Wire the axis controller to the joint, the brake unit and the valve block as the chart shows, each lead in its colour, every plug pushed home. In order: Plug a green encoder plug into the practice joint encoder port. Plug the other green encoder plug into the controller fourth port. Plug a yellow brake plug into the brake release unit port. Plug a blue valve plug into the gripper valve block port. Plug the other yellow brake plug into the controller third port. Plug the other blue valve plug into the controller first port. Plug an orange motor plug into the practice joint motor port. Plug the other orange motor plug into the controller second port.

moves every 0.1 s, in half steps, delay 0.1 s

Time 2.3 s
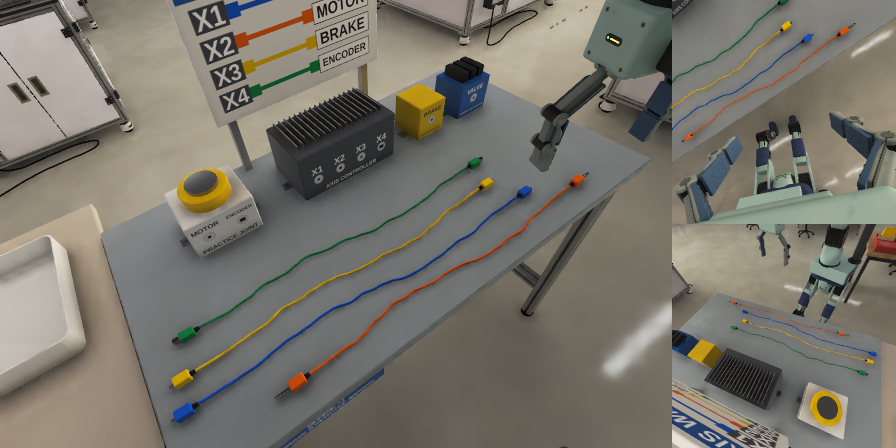C549 R578582345500600501596500529138e571493259

hold
B502498502
B509494507
B517487514
B526481521
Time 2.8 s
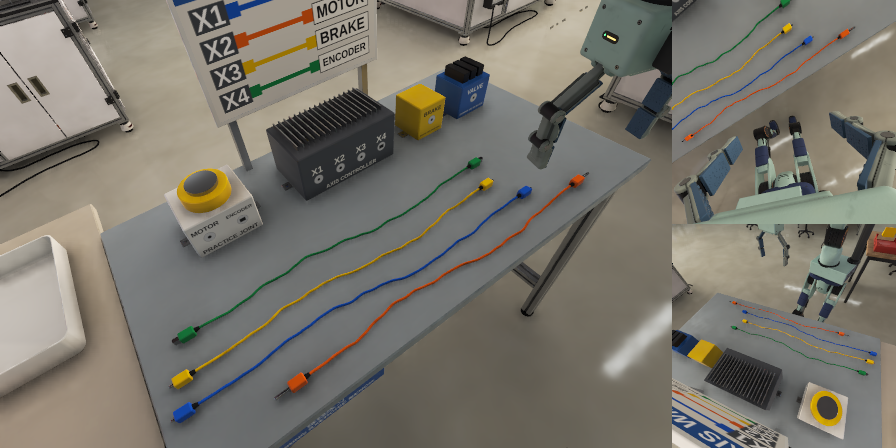C549 R577581347500600501595500531138e571493261

B533476527
B539472531
B544469535
B546468537
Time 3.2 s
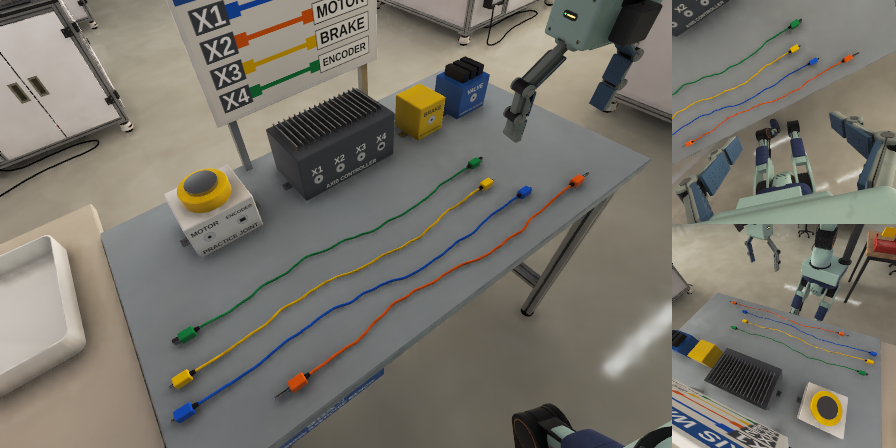C549 R572581364500600501592500539138e574492276

B547468537
B546468537
B544469536
B540471532
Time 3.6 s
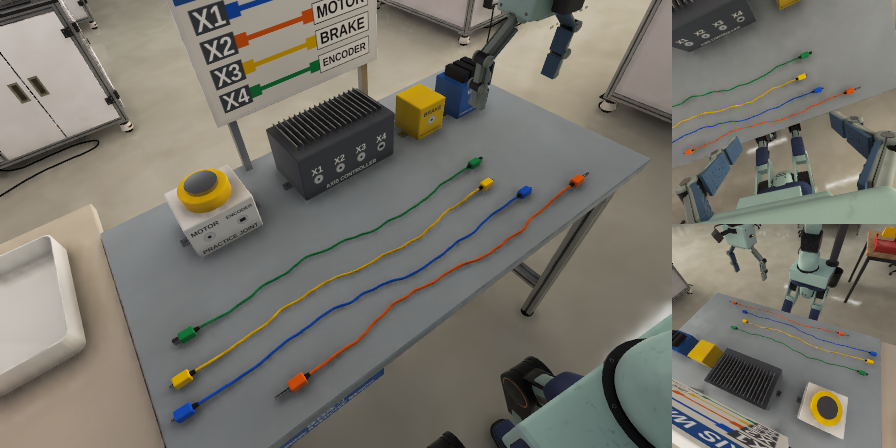C549 R564582387500600501587500549138e575493298

B534476527
B527481522
B519486516
B510492509
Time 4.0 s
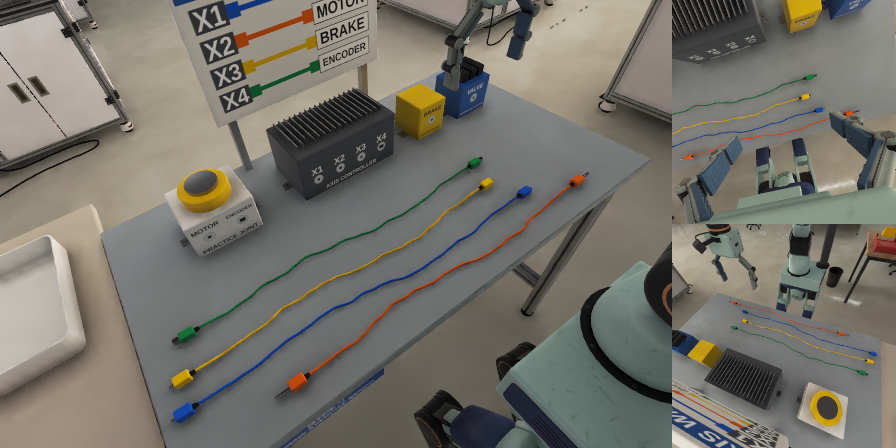C549 R557582401500600500583500555138e575493316

hold
hold
hold
hold
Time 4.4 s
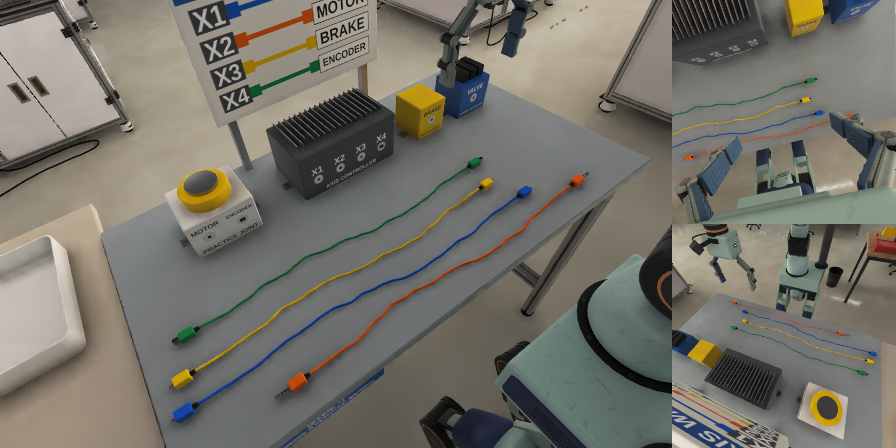C549 R556581402500600501583500556138e575493319

hold
hold
R475510485500492503495
R447522469502482504487
R419532454502474504500
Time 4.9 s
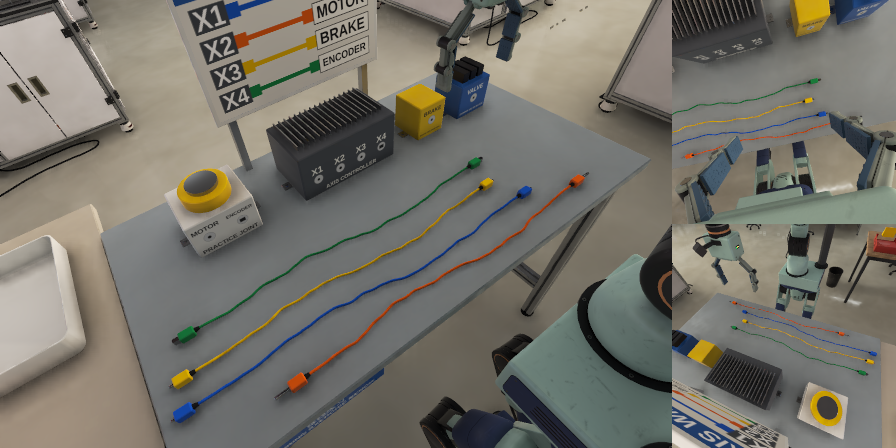C549 R552583401498600500580501560134e575492318

R401540442502468507487
R392544437500464508500
R393542438502464510487
R392542440502464510500
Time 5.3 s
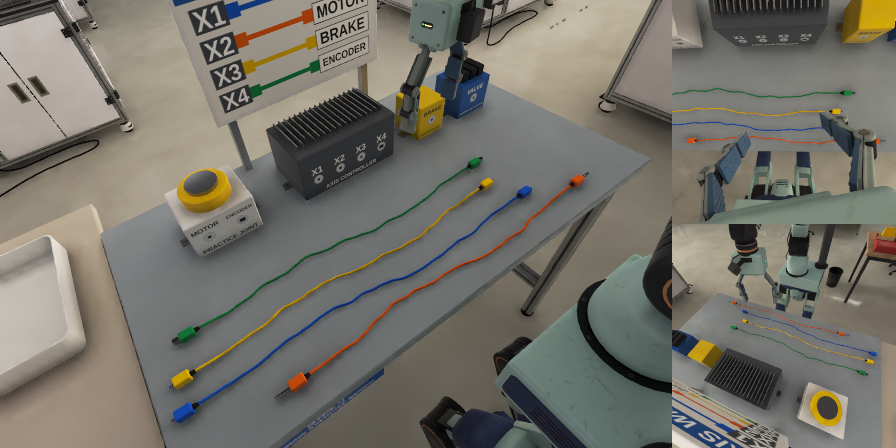C549 R531592388494600501563504577114e574492315

R390544438500464511488
R390544436499462510500
R392544437502464510488
R390544438502464510500
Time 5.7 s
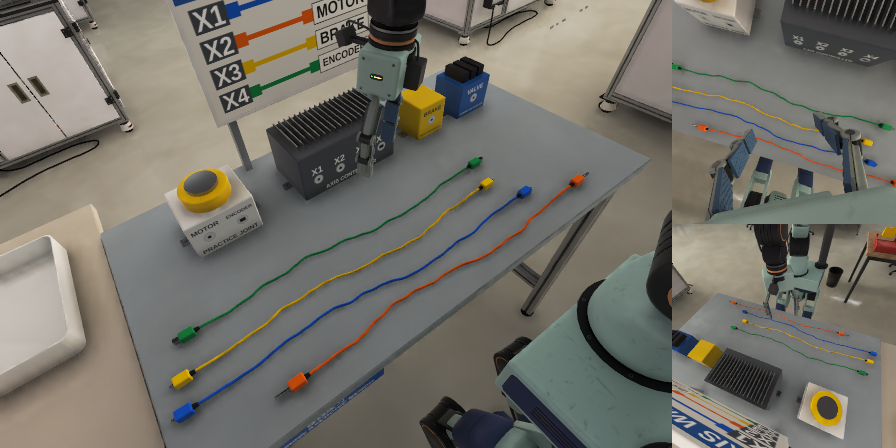C549 R507601375487599499539506592097e568493315

R390542438500464511488
R392542440500464511500
R393542438502464510489
R392544437502464510500e438528510
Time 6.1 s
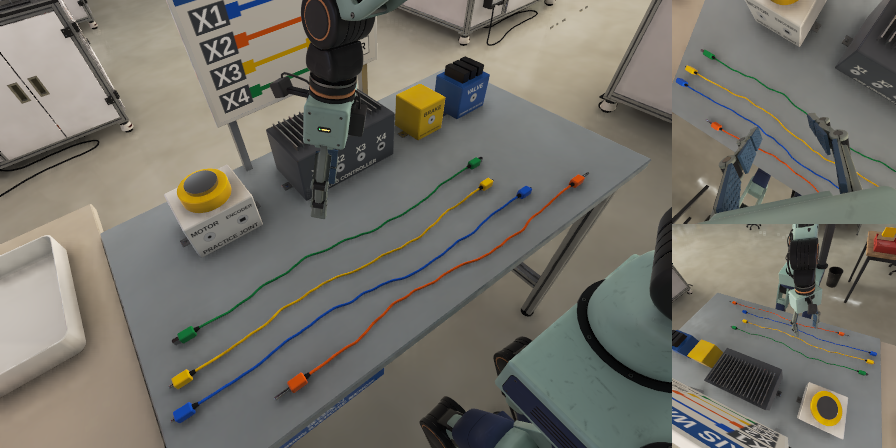C549 R483611361481598495513507599079e558497318

R392544440500466511489e435534511
R392544440500466511500
R392542440502464510488
R392542440502464510500
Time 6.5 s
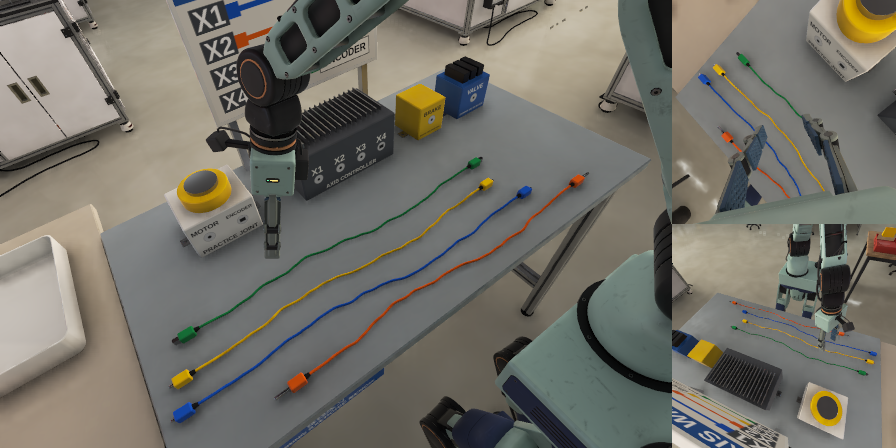C549 R460620348477597490485506599062e543504320

R389544440500464511488
R389544440500464511500
R392544440500464511490
R401540445502468510500
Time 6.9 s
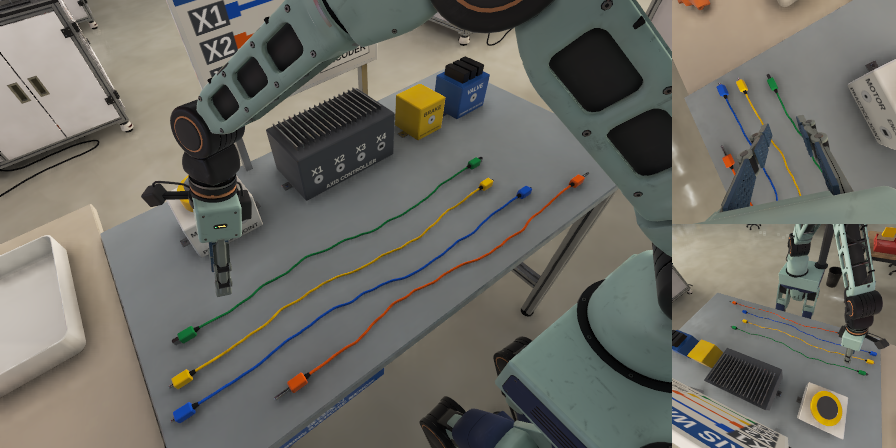C549 R436630334475596484458504591044e528517323

R409536451502470510496
R430528464500478508500
R453518477502486507500
R478506491
